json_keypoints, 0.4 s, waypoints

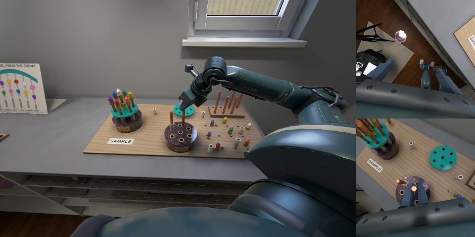R 456 -291 187, 51 13 -85, 24 -97 0, 11. L 467 367 296, 0 0 -100, 0 -100 0, 110. Base. Head -32 40. Camera 102 -45 489, 65 -40 -65, -52 -85 0
{"right": {"points": [394.4, -306.2, 289.1, 452.1, -275.6, 187.2, 459.7, -305.9, 187.2]}, "left": {"points": [466.5, 367.3, 416.4, 466.6, 302.4, 296.3, 466.5, 432.4, 296.4]}, "base": [0.0, 0.0, 0.000], "head": [-0.552, 0.704]}

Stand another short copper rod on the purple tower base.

{"right": {"points": [374.6, -236.4, 291.2, 434.3, -212.4, 189.4, 438.4, -232.0, 189.1]}, "left": {"points": [466.3, 367.6, 416.4, 466.5, 302.6, 296.3, 466.3, 432.6, 296.4]}, "base": [0.4, 0.0, 0.000]}
